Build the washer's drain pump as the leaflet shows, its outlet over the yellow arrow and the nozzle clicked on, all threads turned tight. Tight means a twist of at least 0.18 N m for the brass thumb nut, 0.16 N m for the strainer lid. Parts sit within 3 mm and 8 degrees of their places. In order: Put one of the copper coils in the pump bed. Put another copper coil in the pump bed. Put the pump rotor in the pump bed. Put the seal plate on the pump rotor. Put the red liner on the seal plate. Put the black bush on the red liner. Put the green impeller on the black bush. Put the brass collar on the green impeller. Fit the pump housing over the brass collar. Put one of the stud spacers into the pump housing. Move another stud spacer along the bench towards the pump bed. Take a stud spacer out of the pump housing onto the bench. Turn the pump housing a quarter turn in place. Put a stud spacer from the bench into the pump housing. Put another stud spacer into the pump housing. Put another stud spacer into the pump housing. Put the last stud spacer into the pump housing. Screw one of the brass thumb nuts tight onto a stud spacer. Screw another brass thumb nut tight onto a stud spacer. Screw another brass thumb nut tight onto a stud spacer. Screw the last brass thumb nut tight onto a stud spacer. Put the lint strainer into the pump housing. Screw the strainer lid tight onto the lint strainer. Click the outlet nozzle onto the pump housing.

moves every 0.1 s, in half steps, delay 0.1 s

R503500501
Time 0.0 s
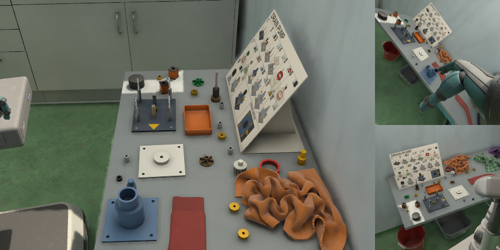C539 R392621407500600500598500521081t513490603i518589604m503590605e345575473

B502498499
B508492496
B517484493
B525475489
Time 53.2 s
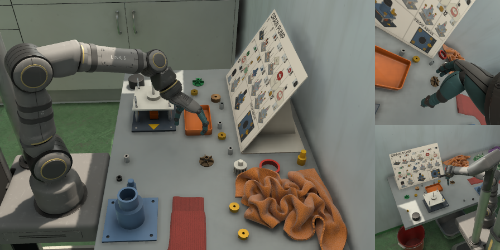C539 R501680467498600499592501462071t513497604i518581606m503581605e411612438

R625508444501472498500
R627506445501472498500
R627506447501470498500
R627508447503472499500
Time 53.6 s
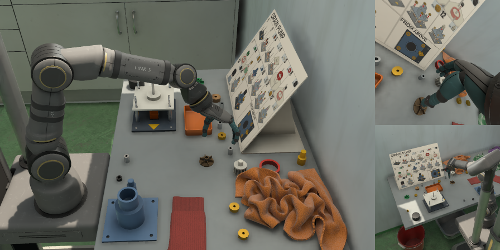C539 R521682458499600499597501477071t513497604i518581606m503581605e423614441

R627510447503472497500
R619512450503474497500
R606516456503476499500
R580520467503480499500
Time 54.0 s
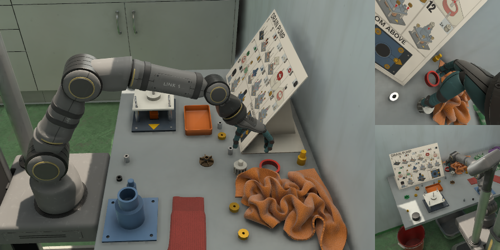C539 R542683449499600499600501493071t513497604i518581606m503581605e440621439

R556524479503484499500
R530520490
R512518496
R503512499
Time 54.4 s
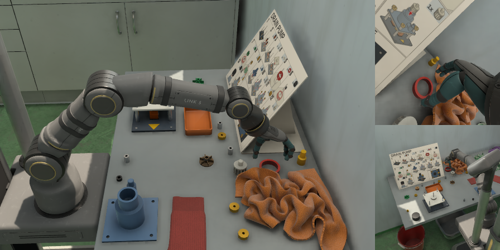C539 R553687444500600500600500503071t513497604i518581606m503581605e450629435

R500510500500500500500
hold
hold
hold
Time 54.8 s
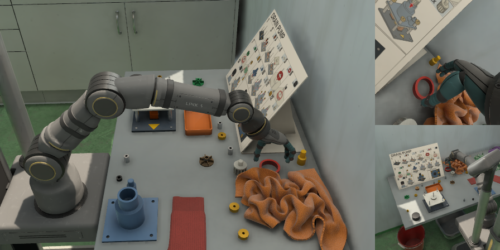C539 R554689444500600500600500504071t513497604i518581606m503581605e451629435

R497512501
R497526501
R495538502
R497540501t500503500i500498500m500498500
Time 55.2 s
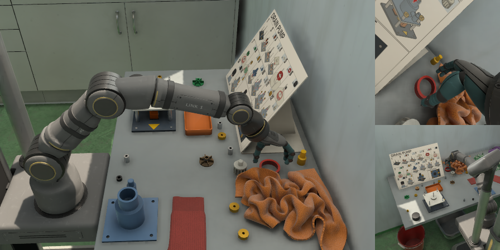C539 R554691445500600500600500504071t513497604i518581606m503581605e451629435

R497536501t500509500i500492500m500492500
R498530499t500512500i500489500m500488500
Rt500504500i500498500m500499500
Rt500501500i499500500m500499500
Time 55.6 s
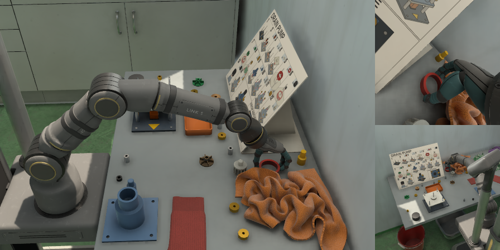C539 R553697445500600500600500504054t513506605i518573606m503572606e451630436

Rt500501500i500499500m500499500
R501500498t500506500i500495500m500496500
Rt500510500i500493500m500495500
Rt500511499i500493499m500496499
R500500500t501511499i500493499m500495499
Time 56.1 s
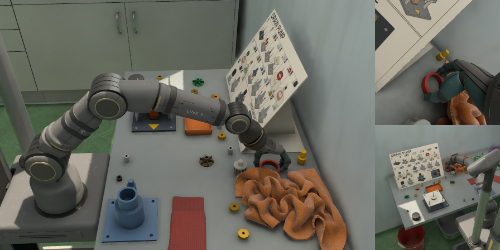C539 R553698445500600500600500504052t513507605i518572606m503572606e452630436

Rt501511499
Ri499493500
hold
R501490498
R498474499
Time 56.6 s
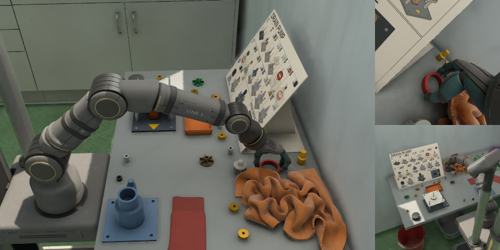C539 R553698445500600500600500504051t513508604i518571605m503571605e452630436

R491452501500498500500
R476430506500496500500
R452422513500490500500
R423424521500482500500
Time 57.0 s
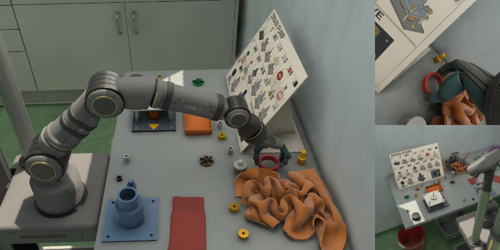C539 R552691445500600500600500504051t513508604i518571605m503571605e449628435

R399436531500472500500
R388450539500466500500
R388458550500462500500
R390462560499462502500
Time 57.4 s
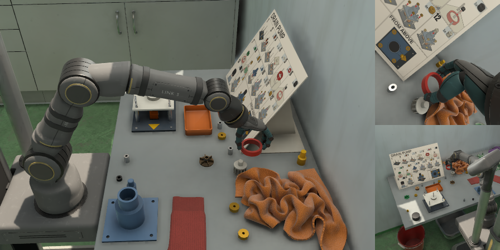C539 R537680450501600500598499518051t513508604i518571605m503571605e435619434

R395462570499466502500
R397464575499470502500
R401464581501472503500
R404464585501474503500
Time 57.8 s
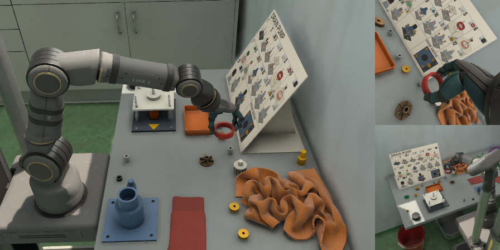C539 R519674461501600500593499537051t513508604i518571605m503571605e420613435

R407462588501474503500
R410462587500476500500
R411462589500474500500
R413464590500474500500t499511500
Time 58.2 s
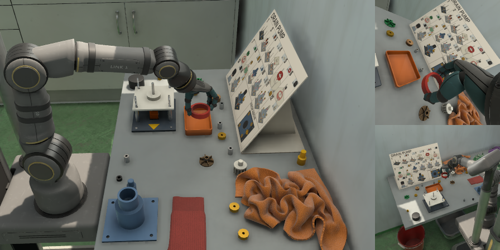C539 R503667476500600500586500551051t513508604i518571605m503571605e407612437

R413462590501472503500
R413462590501472503500
R413464590501470503500
R413466590500470500500
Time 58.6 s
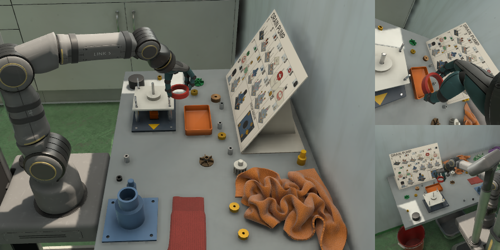C539 R488661491500600500577500563051t512507605i518571605m503571605e399612438

R416482587500468500500
R420512582500462500500
R436546565502462501500
R460576542502466501500
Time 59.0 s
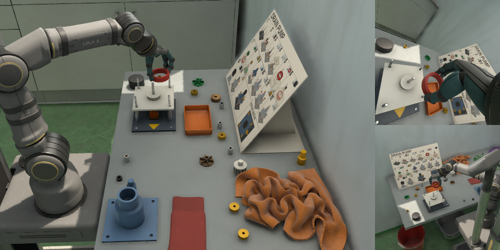C539 R473658506500600499564500577051t512508605i518571605m503571605e396612437

R482584519502472501500
R495574507499480502500
R500554500500488500500t501511499
R501534498500494500500
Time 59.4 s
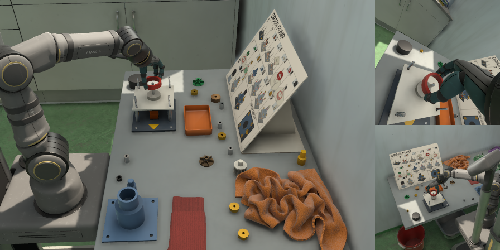C539 R468671512500600500549500587051t512508605i518571605m503571605e399612437

R501520498
R501512498
hold
hold
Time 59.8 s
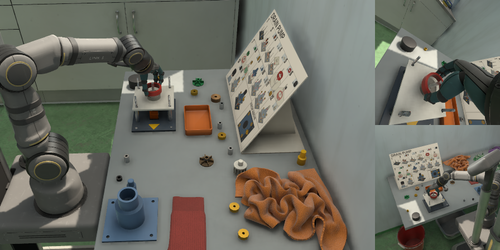C539 R468676512500600500547500588051t512508605i518571605m503571605e400612437

hold
R503504499499500502500
R505510498499500504500
R505512498
R503512499
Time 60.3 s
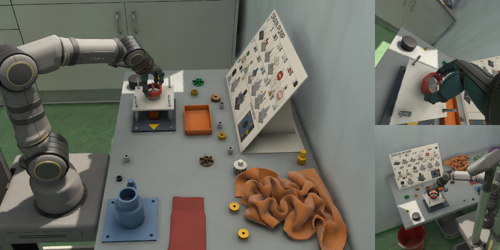C539 R468677512499600499547501588051t512508605i518571605m503571605e401612437

R501510498
R501512498
R501512498
R501512498
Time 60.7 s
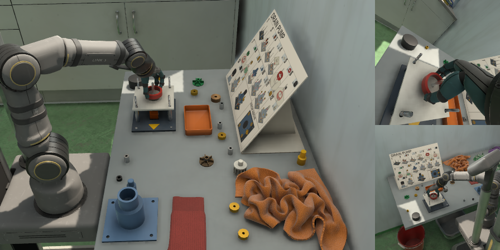C539 R468679512499600499547501588051t512508605i518571605m503571605e402612438

R501512498
R501512498
hold
hold
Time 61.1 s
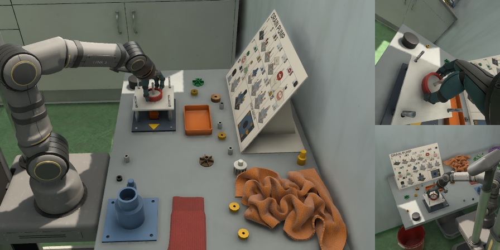C539 R468681512499600499547501588051t512508605i518571605m503571605e403612438

hold
Rt501508500i500495500m501497500
R503496499t500503500i500498500m500499500
R503494499t500499500i500501500m500501500
R503490499t500499500i500501500m500501500
R501476498t500498500i500502500m500502500
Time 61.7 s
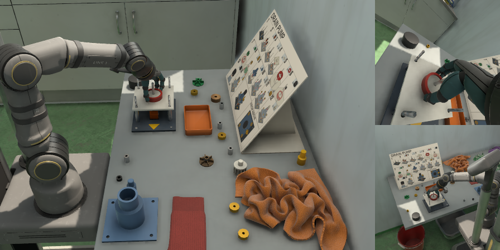C539 R468681512499600499547501588053t512506605i518572605m503572605e403612438

R500458496t500498500i500503500m500503500
R497432486t500495500i500506500m500506500
R494418472499498502500t500502500i500497500m500497500
R489428452500486500500t500509500i500489500m501489500
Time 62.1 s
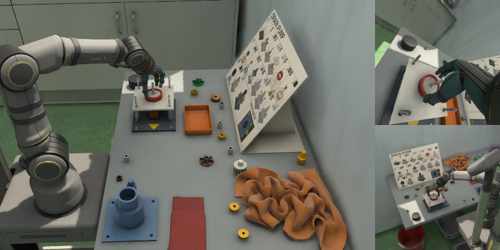C539 R468675511499600499547501588059t512504605i518576605m503576605e401612437

R485454434500472500500t500511500i500488500m501488500
R480486415500460500500t500510500i500489500m500488500
R479508401500456500500t500509500i500495500m500495500
R476522393500454500500t500503500i500496500m500496500
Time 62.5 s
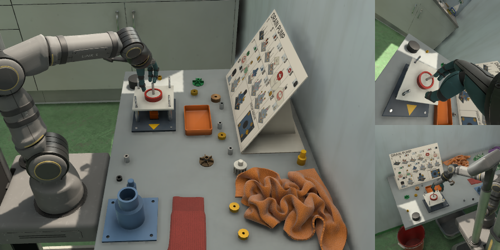C539 R465666502499600499535501594038t512513605i518564605m504564606e394613434

R473530388500454500500t500503500
R472534386500454500500t501503499i500496499m500497499
R473534384499454502500t500502500i500499500m500499500
R473534384499454502500
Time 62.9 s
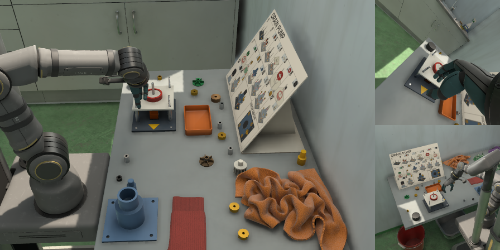C539 R461670483500600499509501600029t513518605i518559605m504560605e389614430

R473534384500454500500
R474536382500454500500
R474536382500454500500
R472536381497456501500
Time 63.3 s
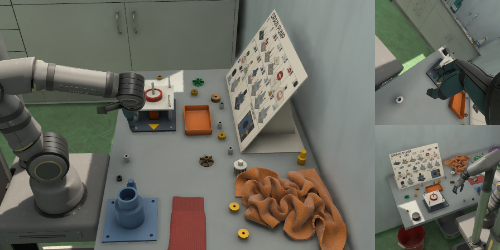C539 R456676464501600500483500598028t513519605i518559605m504559605e388614428

R471536383497460501500
R474538393497462501500
R480538410497466501500
R487534435497472501500
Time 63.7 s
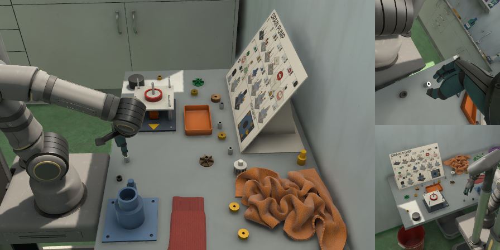C539 R451682445501600501460500591028t513519605i518559605m504559605e390614428

R493530458497480501500
R495522479497488501500
R499518491
R501512498
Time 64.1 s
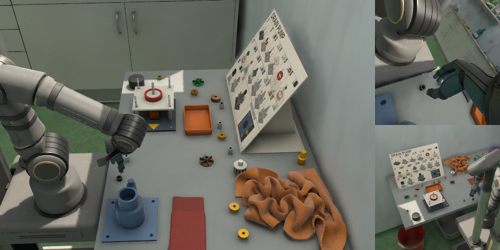C539 R449687436500600500448500585028t513519605i518559605m504559605e394613428

R502510501
hold
hold
R501500498
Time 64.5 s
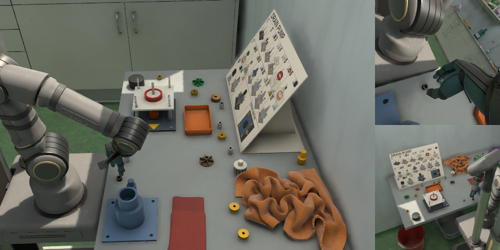C539 R449689436500600500447500585028t513519605i518559605m504559605e395613428

hold
hold
R502514501
R501526503
R501536503
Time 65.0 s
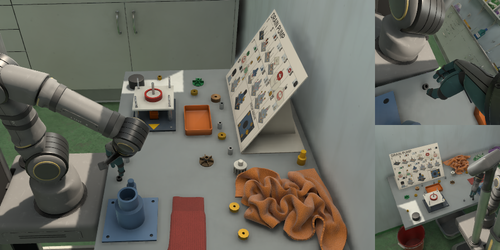C539 R449690436500600500447500585028t513519605i518559605m504559605e395613428

R501538503t500504500i500497500m500497500
R500534500t500506500i500495500m500495500
R500528500t500506500i500494500m500494500
R501516498t500505500i500494500m500494500
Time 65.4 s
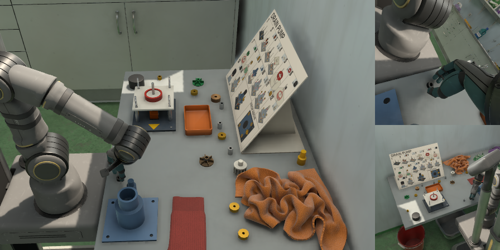C539 R449696437500600500447500585020t513523605i518556606m504556606e398612429

Rt500505500i500494500m500494500
Rt500504499i500497499m500498499
Rt501508497i500495498m500498498
Rt501511496i499493497m500498498
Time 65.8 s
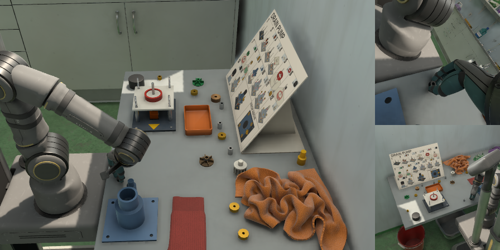C539 R449698436500600500447500585011t513527605i518551605m504550605e399612429

hold
Rm500498500
Rt502508498
Ri500493498
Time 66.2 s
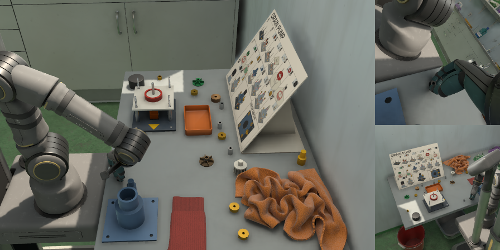C539 R449697436500600500447500585008t512529604i517551605m504549604e399612429

hold
R501492503
R503478508500504500500
R509462527500508500500
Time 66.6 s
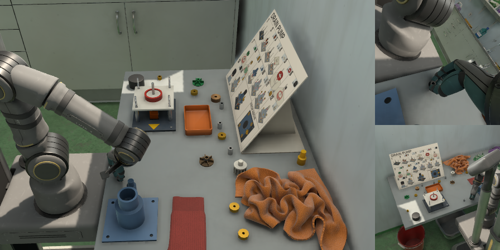C539 R449697437500600500447500585004t513532603i518549605m504548604e399612429

R516452556502514501500t501507498i500495499m500499500
R524448585502516501500
R529446606502520501500m500499500
R533446618500522500500i499494498m500498500
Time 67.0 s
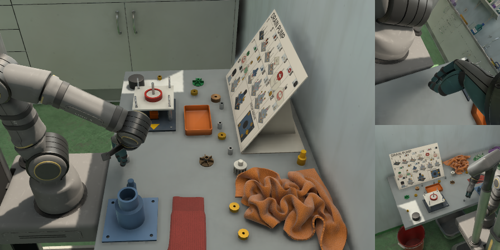C539 R452689446500600500454500589002t513533603i518548605m504547604e395613428

R533444623500524500500t501505499i499495499m500499500
R534446625502524501500t501504499i500497499
R532446625503526499500t501502499i500498499m500501500
R534446625503526499500i500499499
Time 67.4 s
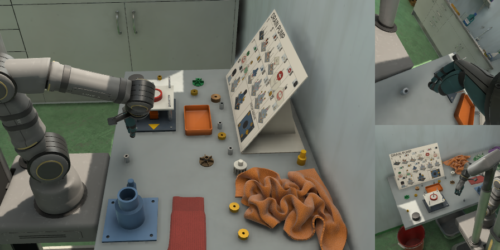C539 R457680467500600499466501594002t513532604i518548605m504547604e395613429

R534446625503526499500t501501500
R534446625502526501500t501500500i500499500
R534446625502524501500t500503499
R534448621503524499500t499497501i500502501m500502501
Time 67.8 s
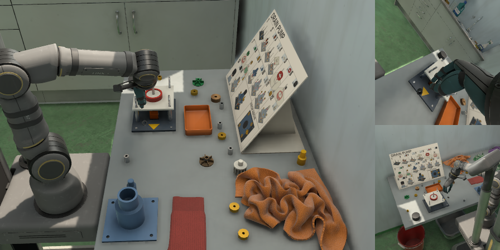C539 R463671488500600499480501598002t513532604i518547605m504547604e400612432

R533454617503522499500
R527468599503518499500
R522484575503516499500
R516500547503512499500
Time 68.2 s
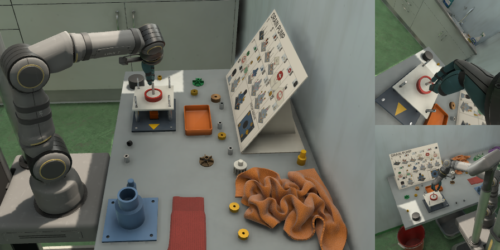C539 R468664507500600499492501600006t512530605i518549605m504549605e408612437

R508508523
R506512507
R503510499
hold
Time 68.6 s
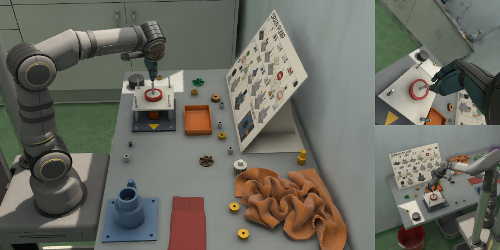C539 R469665512500600500496500600007t512530605i518549605m504549605e411612439

hold
R501500498
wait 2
Rt500499500i500502500
Rt500490502i500512503m500494495
Rt500479502i498526502m501486479
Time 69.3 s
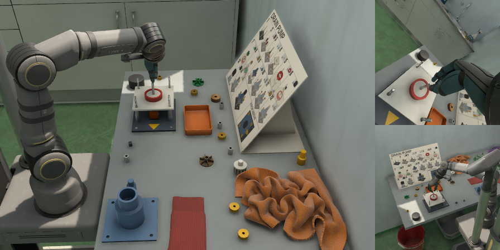C539 R469666511500600500496500600008t512529605i518550606m504549605e411612439

Rt500468500i497528500m501487465
Rt501472498i496525497m501495467
Rt501481497i497516496m501500481
Rt500489497
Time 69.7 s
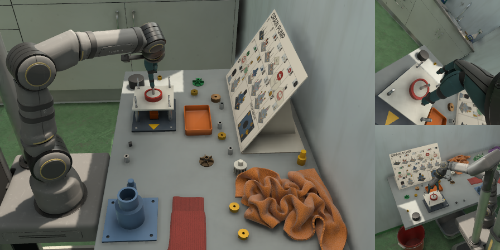C539 R469666511500600500496500600049t513497605i514583606m505535568e411612439

Rm500501497
hold
hold
R501498498499500502500
R501492496500498506500
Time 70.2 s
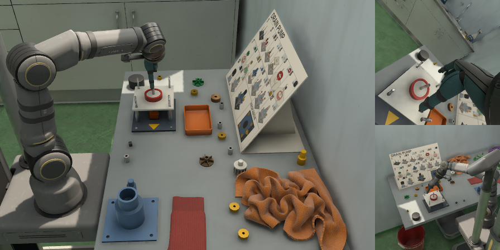C539 R469666511500600500496500600060t513489603i513587604m505536563e411612439

R501484492499496513500t500508502i499497501
R500480478500492522500t500513502i499492501
R497484460499490530500t500515501i500488501
R492500434497488535500t500511500i500489500
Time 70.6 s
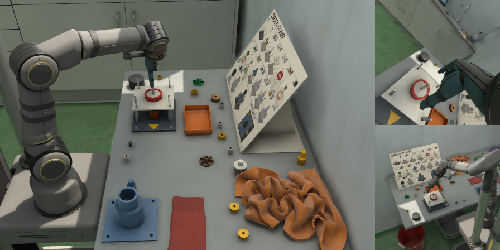C539 R469664510494600499494500600051t513496605i512583606m505536563e412612439

R485518412495488539500t500509499i500491499
R480534398495486541500t500511500i500490500
R479542395495486541500t500510500i500489500
R480546398494486543500t500504500i500497500m500500499
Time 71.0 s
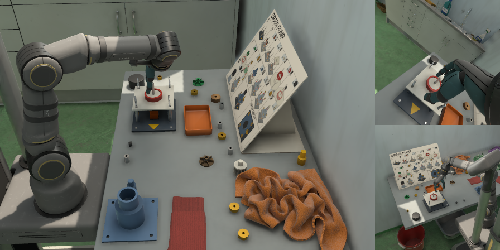C539 R466665497473596496487500599030t513510604i513569605m505536563e415612439

R481552402492486542500t500498500i500499500
R485560412490486541500t500502500i500498500
R488570428490484541500i500495499
R493574448489486539500t500501500i500498500
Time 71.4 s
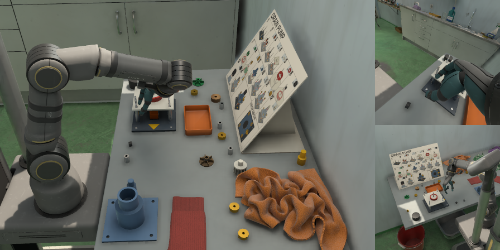C539 R462674481452587490479500598024t513513605i513564606m505536562e420613439

R494574465490488535500t500502500i500498500
R497564480492490527500t500506499i500494499m500500499
R500550489494492519500t500501500i500499500m500500501
R501534496i500502500m500500501
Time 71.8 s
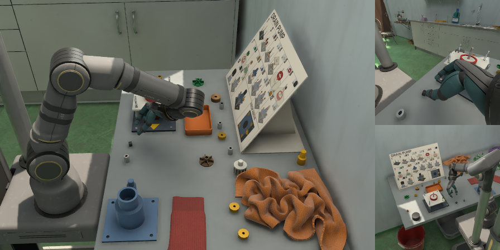C539 R460686473436574481472500596018t513517605i513560605m505536562e432618442

R500522500t500498500
R500514500i500501500
R500508500
R501504498
